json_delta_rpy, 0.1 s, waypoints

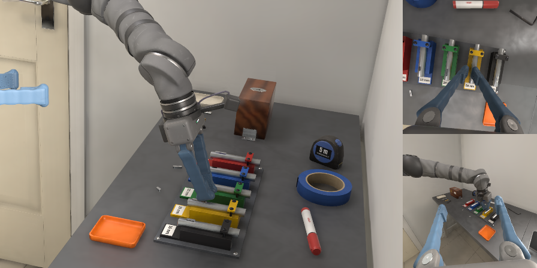R 440 -169 264, 68 73 -7, 73 -67 16, 124. L 729 -39 57, 36 -1 -93, 0 -100 1, 8. Camera 886 -983 620, -17 89 -42, 97 22 8

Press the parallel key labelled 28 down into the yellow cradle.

{"right": {"position": {"x": 0.4, "y": -0.1, "z": -0.2}}, "left": {"position": {"x": -19.7, "y": 22.0, "z": 19.2}, "rotation": {"roll": 0.2, "pitch": 0.2, "yaw": 0.1}, "grip": 0.00}}
